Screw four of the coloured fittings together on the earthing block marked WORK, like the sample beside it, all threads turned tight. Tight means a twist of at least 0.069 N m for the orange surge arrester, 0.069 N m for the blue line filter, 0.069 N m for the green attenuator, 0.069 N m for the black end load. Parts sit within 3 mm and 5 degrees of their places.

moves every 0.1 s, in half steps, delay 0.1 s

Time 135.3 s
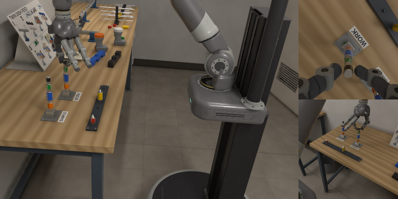C528 R422625551500600500578500437018t500478676i530622659m500519678r470625657e519539559

Rt500506500m500495500
Rt500503500m500500499
Rt500504498i500502498m500493497r500499501
R500500500500508500500t500509496i500498501m500484494r500496504
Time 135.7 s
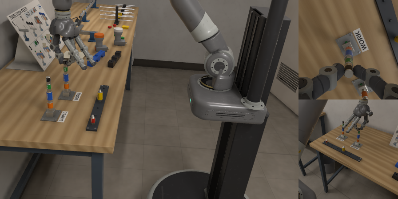C528 R422625551500600500587500451013t500482677i530622659m500518679r470625657e519539560

R500500500500536500500t500516492i500496504m500473488r500493506
R502500501500568500500t500521490i500494505m500467483r500491507
R500498500500590500500t500521490i500494504m500467483r500492506
R500498500500600500500t500522490i500493505m500466483r500492506
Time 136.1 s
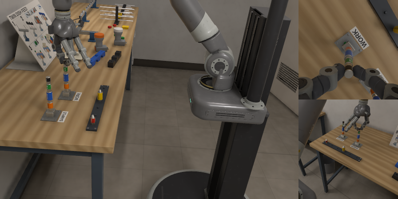C528 R422625551500600500570500429009t500483675i530617664m500516678r470618663e519538559

R500498500500602500500i500494504r500492505
R500498500500602500500i500492505r500492505
R500498500500604500500r500492505
R500498500500604500500i500494504r500492505
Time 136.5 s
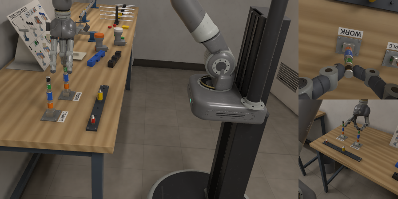C528 R422625551500600500500500400009t500483675i530609669m500516678r470608669e519538555

R500498500500602500500i500495503r500492504
R500498500500602500500
R500498500500604500500i500499500
R500498500500604500500i500499500r500496502
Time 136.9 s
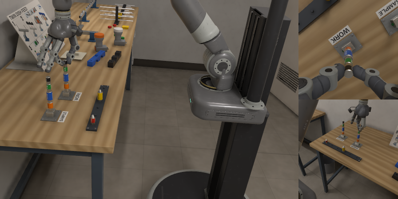C528 R422625551500600500429500430009t500483676i530602674m500516678r470599674e519538551

R500498500500604500500i500498501
R500498500500602500500i500496502
R500498500500602500500
R500498500500604500500
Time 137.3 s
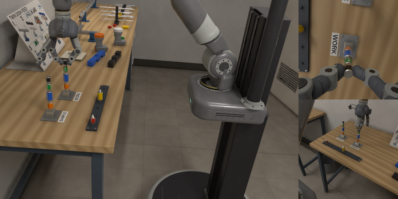C528 R422625551500600500400500502009t500483676i530600674m500516678r470595676e519538546

R499498502500604500500
R499498502500602500500
R500498500500602500500e497506470
R500498500500604500500
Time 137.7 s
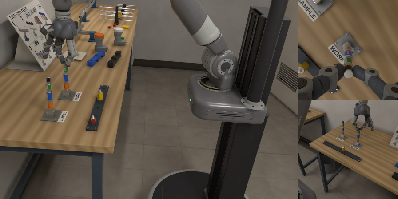C528 R422625551500600500431500573009t500483676i530598675m500515678r470595676e519539541

R500498500500604500500
R500498500500606500500
R500498500500608500500
R500498500500608500500
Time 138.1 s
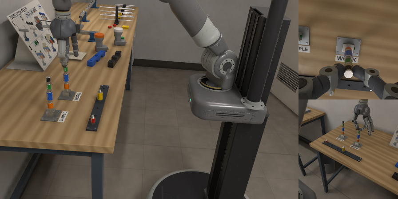C528 R422625551500600500495500600009t500483676i530598675m500516678r470595676e518541535

R501498503500608500500
R501498503500608500500
R502498501500608500500
R500498500500608500500
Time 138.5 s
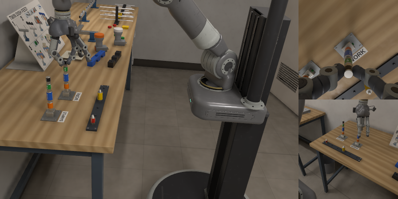C528 R422625551500600500578500563009t500483676i530598675m500516678r470595676e517543529

R500498500500608500500
R500498500500606500500
R502498501500602500500e491528461
R502498501500588500500
